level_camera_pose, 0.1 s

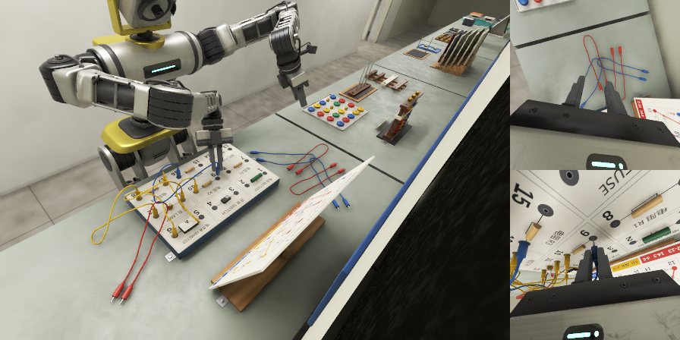R -60 591 654, 17 82 -54, 95 0 30, 11. L 195 410 818, 45 88 15, 31 0 -95, 37. Base. Camera 1470, 7 67 74, 99 -11 0
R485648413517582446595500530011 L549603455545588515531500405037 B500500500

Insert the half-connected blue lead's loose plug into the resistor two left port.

R485649413517582446595500530000 L549602455
